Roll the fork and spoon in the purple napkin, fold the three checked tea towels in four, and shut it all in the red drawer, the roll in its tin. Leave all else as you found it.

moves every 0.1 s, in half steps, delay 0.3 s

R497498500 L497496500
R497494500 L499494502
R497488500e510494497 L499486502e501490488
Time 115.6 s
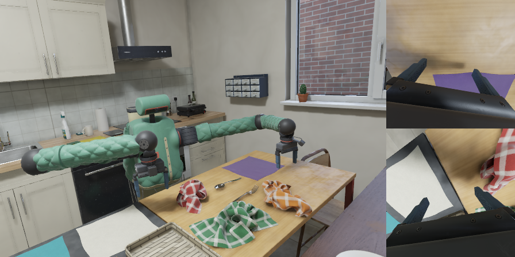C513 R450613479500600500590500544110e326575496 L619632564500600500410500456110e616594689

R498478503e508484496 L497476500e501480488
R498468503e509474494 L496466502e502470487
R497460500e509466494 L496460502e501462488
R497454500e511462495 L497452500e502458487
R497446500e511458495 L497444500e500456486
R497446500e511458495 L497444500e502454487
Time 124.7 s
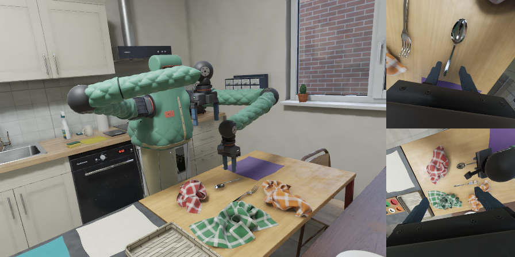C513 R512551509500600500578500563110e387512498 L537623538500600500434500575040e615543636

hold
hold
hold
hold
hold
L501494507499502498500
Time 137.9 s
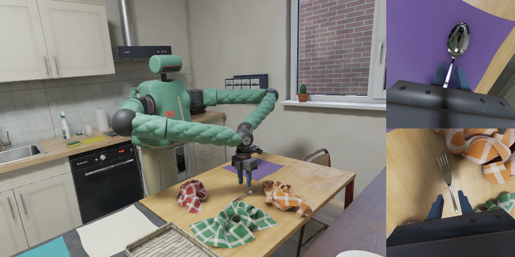C513 R550625503500600499561500421035e427539495 L569638591500600499437500577024e634549695

R493520498 L505466506502500499503
R493520498 L521466530
R494516500500500500497 L539472554500500500504
R496514501 L550472566e500488585
R497514503 L551472567500500500503e495486582
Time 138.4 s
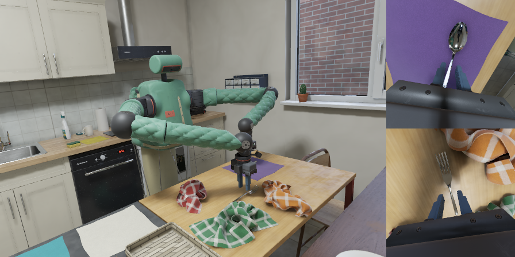C513 R549630503500600500562500421032e426542494 L571631592500600500437500577025e634546697

R497514500 L548474564
R495516497 L548478564
R495512497 L547482563
R496508498 L545488564
R498504501 L544492562
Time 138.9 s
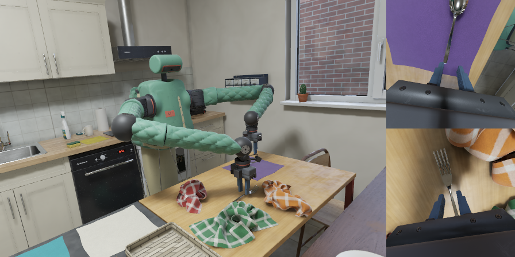C513 R548635503500600500562500421029e426544494 L583625608500600499437500577032e633542721

R498504501 L544494562e478498569
R497504500 L539494556
R496504498 L530494546
L522494534
R497500500 L515496524
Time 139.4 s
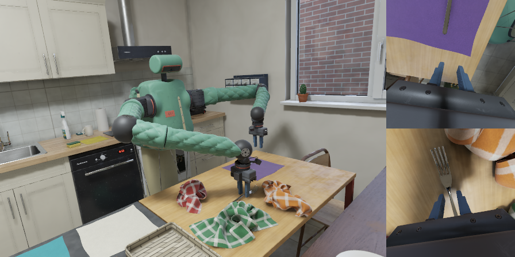C513 R548637502500600500562500421029e426546494 L595622623500600500437500577032e628543745

L508496512
L501496504
hold
hold
R496498501500500500494
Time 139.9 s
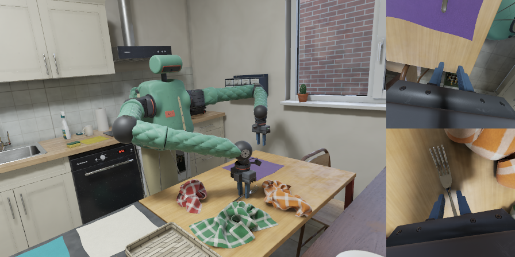C513 R548639502500600500562500421029e426546495 L603622633500600500437500577032e624543756

hold
R498498501500500500494
hold
R497496500500500500494
hold
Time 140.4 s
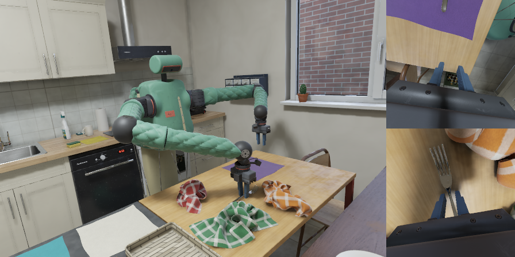C513 R548639502500600500562500421018e426546495 L603622633500600500437500577032e624543756

R497496500500500500496
hold
R498498501500500500497
hold
hold
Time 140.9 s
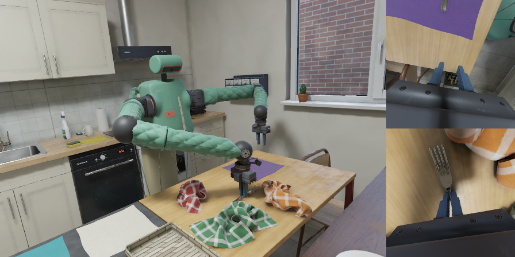C513 R548639502500600500562500422007e427546495 L603622633500600500437500577032e624543756

hold
R494490502
R493480504
R492472507
R492468509
R491460511
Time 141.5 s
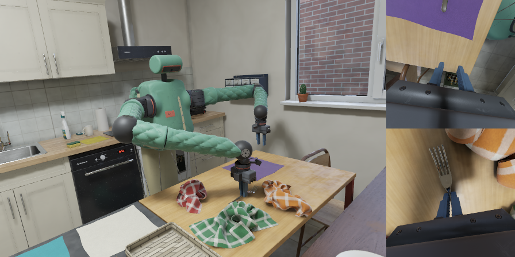C513 R548638502500600500562500421006e426546495 L603622633500600500437500577032e624543756

R492454515
R499462541
R505478570e528492505
R512484583e538490507
R512484583
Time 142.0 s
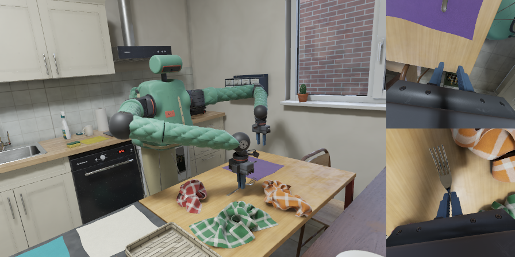C513 R547629505500600500562500421006e424542494 L603622633500600500437500577032e624543756

R510486581
R510486581
R510486584
R510486581
R517492586
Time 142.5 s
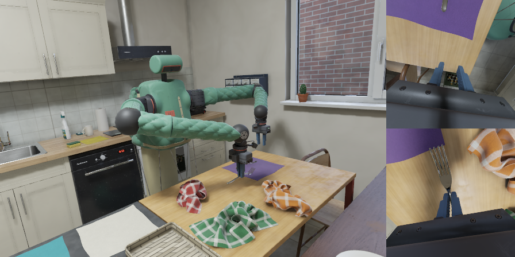C513 R550625528500600500562500421006e430539495 L603622633500600500437500577032e624543756

R524500585e563508517
R528506587502498499500e568508520
R529504584
R527504585
R528504587
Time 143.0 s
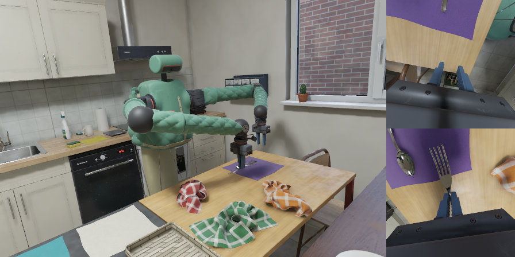C513 R556624550500600500562500422006e442538498 L603622633500600500437500577032e624543755

R528502587
R528502587
R527504585500498500500e577508539
R527504583e574512539
R520508559e552516529 Le502506490
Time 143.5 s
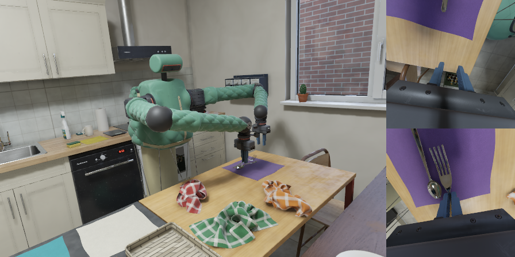C513 R564626573500600500562500422006e460540505 L603622633500600500437500577032e625542755

R511514533500500497500
R506516522
R506512522
R507516523
R507516520
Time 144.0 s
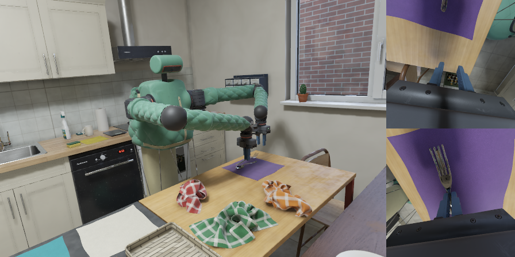C513 R570629589500600500563500422006e474542512 L603622633500600500437500577032e625543755

R503514513
R498510504
R497506500
R497504500
R497502500
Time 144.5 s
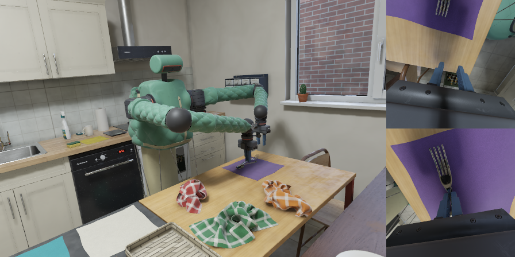C513 R573634594501600500563500423006e479545515 L603622633500600500436500577032e625543755

R497500500
hold
hold
hold
R497498500
R497500500
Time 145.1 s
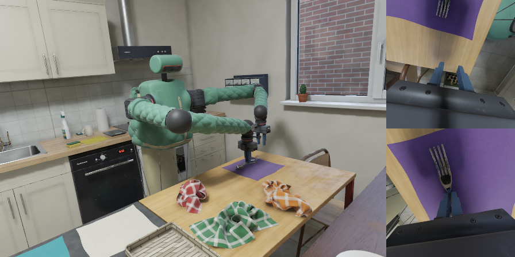C513 R573635594501600500563500423006e479546515 L603622633500600500437500577032e625543755

hold
R497496500
hold
hold
hold
hold
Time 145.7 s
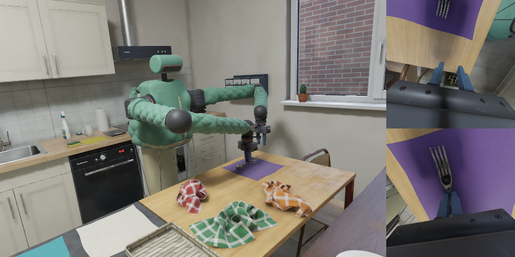C513 R573635594501600500563500423006e479546515 L603622633500600500437500577032e625543755

hold
R497498503
R498500501
hold
R497502500
R497502500
R498502501
hold
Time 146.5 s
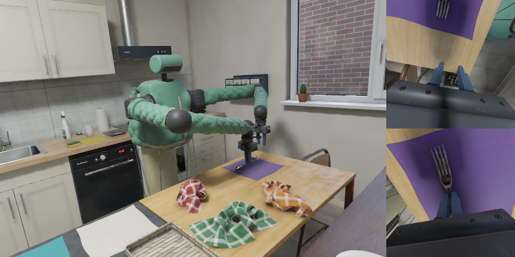C513 R573635594501600500563500423006e479547515 L603622633500600500437500577032e625543755

hold
R497500500
hold
R497496500
hold
hold
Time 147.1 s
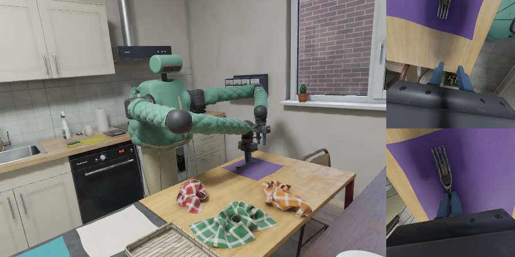C513 R573636594500600500563500423006e479547515 L603622633500600500437500577032e625543755

hold
hold
hold
R497498500500500500506
hold
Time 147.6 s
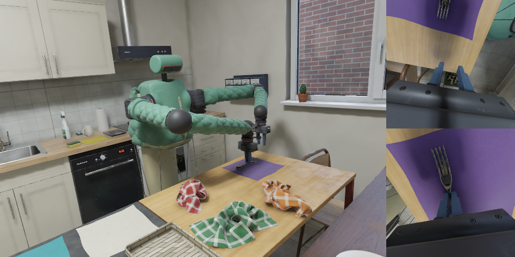C513 R573636594501600500563500423006e479547515 L603622633500600500437500577032e625543755

hold
hold
R497496503500500500506
hold
R497496500500500500506
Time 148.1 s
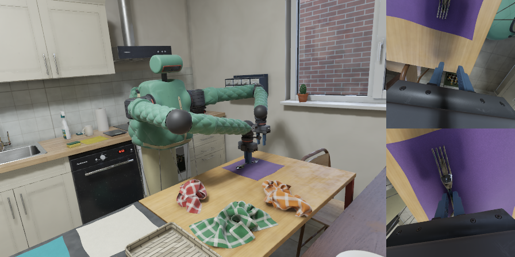C513 R573636594500600500563500423012e479547515 L603622633500600500437500577032e625543755

R497498500
hold
hold
hold
R497492500 L494498500
R496486498 L493498498
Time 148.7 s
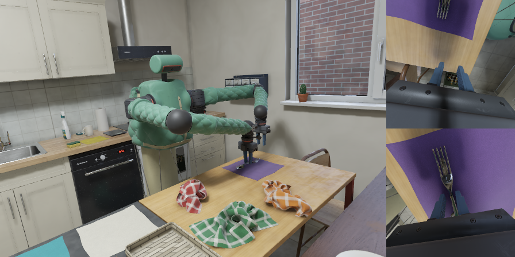C513 R573636594500600500563500423024e479547515 L603622633500600500437500577032e625543755

R495480497 L493498498
R493476498 L490498498
R493470498 L487500498
R487468498500500500503 L483502493
R465474496 L467506481
R444486496500500500505 L450512470
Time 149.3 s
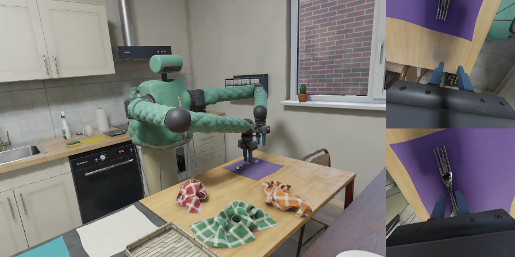C513 R572633593500600500563500423024e478545514 L602622633500600500436500577032e625543754

R432492493 L441514464
R428494494500500500508 L439514463
R429494495 L443514465e520502432
R434496497 L445516468
R455508500 L460518479
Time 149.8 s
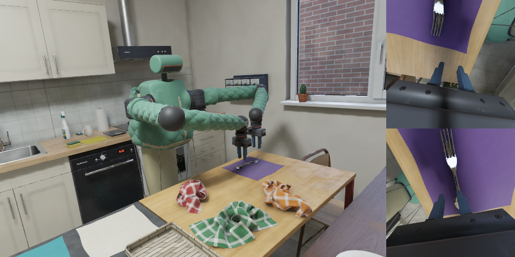C513 R562628592500600500563500423029e471542510 L593625627500600500437500577032e628544745

R474520501 L478520490
R484524503e502516499 L488520495
R487522503e502512499 L489518496
R487520503 L486516496
R487518501 L487514498
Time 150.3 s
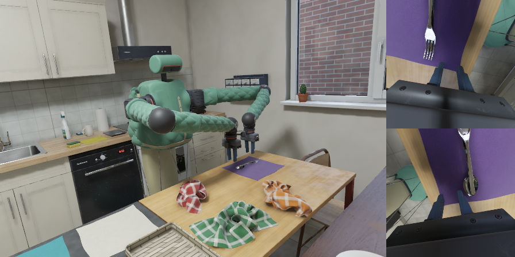C513 R549630591500600500563500422032e462543505 L581630620500600500436500577032e632545732

R490512501 L489508496
R493506501 L493506498
R496502501
hold
hold
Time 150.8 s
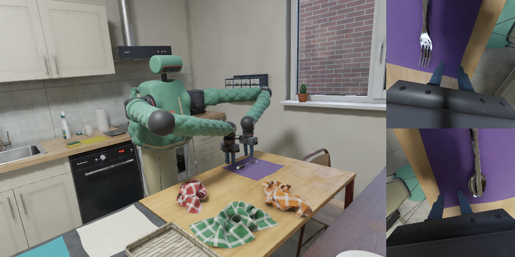C513 R546635592500600500563500422032e461545505 L579635619500600500436500577032e632548728

hold
R497498500 L497498500
R497500500 L496500498
R497502500 L497502500
R499502498 L497504500
R500504500 L497504500
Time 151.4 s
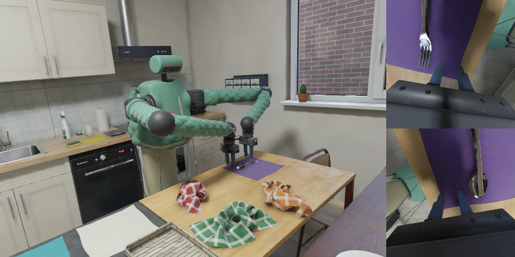C513 R546636592500600500563500422032e461545505 L579636619500600500437500577032e632548728

R498504501 L497506500
R497504500 L497506500
R497504500 L497504500
R497502500
R497500500 L499500498
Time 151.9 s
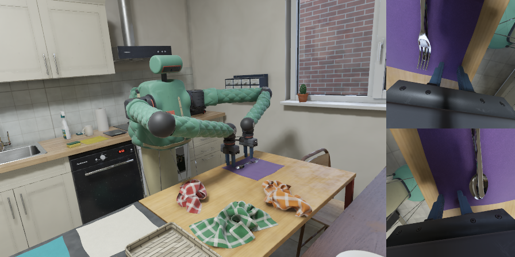C513 R546638592500600500563500422032e462546505 L579637619500600500437500577032e632549727

hold
hold
hold
R497498500
R497500500 L498500501
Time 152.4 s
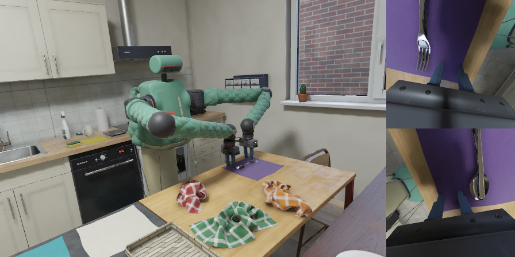C513 R546639591500600500563500422032e461547505 L579639618500600500437500577032e632549727

R498502501 L497502500
R498504501 L496502501
R497504500 L497504500
hold
R499504498500500500496 L498502501500500500496
R500504497 L499502498
R500502497500500500491 L500502497499500498492
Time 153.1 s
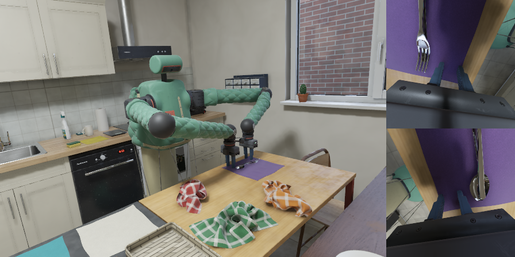C513 R546639591500600500563500422032e462547505 L579639618500600500437500577032e632549727

R502502496 L502502496
R502502496499500498496 L502502496500500500490
R502502496 L502502496
R500502494500500500496 L502502496499500498490
R500502494 L500500497499500498493
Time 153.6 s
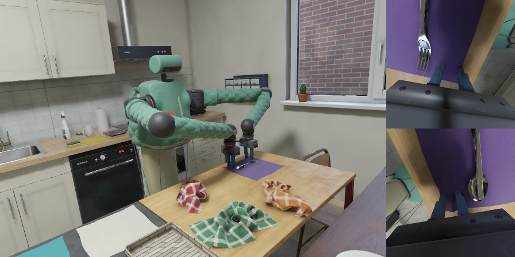C513 R546639591500600500563500423023e462548505 L579639618500600500437500577032e632550727

R500502494500500500496 L500502497500500500492
R502502496 L502502496
R502502496499500498496 L502502496499500498497
R499502496 L502500496
R499502496500500500497 L500502497500500500497
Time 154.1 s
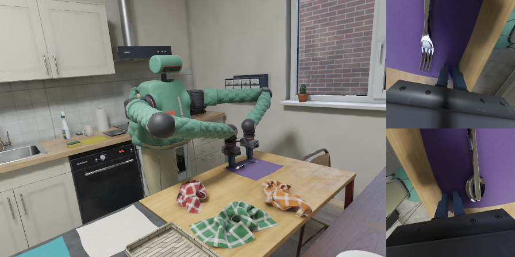C513 R547639590500600500563500423013e461548505 L580639617500600500436500577012e632550726

R500502494 L500502497
R499502496500500500495 L500502497502500499495
hold
R497502497
hold
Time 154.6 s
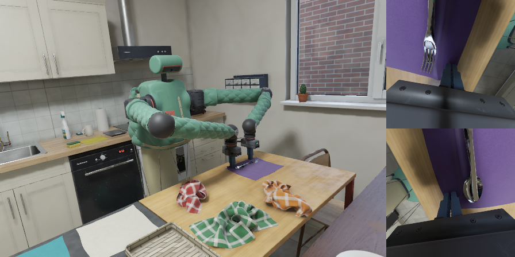C513 R548639589500600501563500423005e461548505 L581639616499600500436500577003e633550726

hold
hold
hold
R496504498
hold
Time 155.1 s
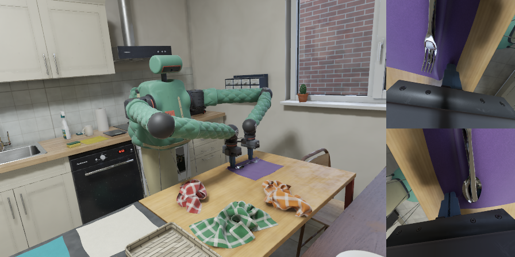C513 R548639589500600501563500423002e461548505 L581639616500600500436500577000e633550725

hold
hold
hold
L498498501
L500496500
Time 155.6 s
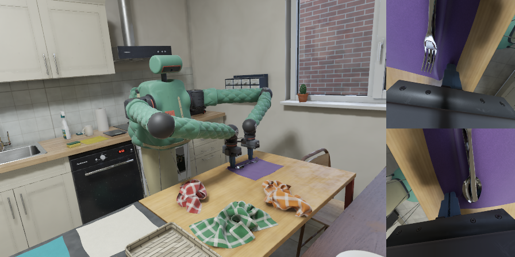C513 R548639589500600501563500423002e461548505 L581639616500600500436500577000e633550725

L500494500
L497490500
L497486500
L498484501499500498512
L500486503
